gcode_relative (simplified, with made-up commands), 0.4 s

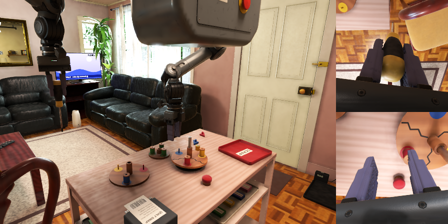R 258 -189 978, 0 0 -100, 22 -98 0, 45. L 430 220 1203, 0 0 -100, 21 98 0, 27. Base. Camera -352 436 1330, 70 -67 -27, -69 -72 1

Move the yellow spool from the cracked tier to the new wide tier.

T1 G91 G1 X-25.4 Y-95.9 Z-0.5 A0.0 B-0.1 C1.5 S45.4
T2 G91 G1 X0.0 Y0.0 Z0.0 A0.0 B0.0 C0.0 S17.9
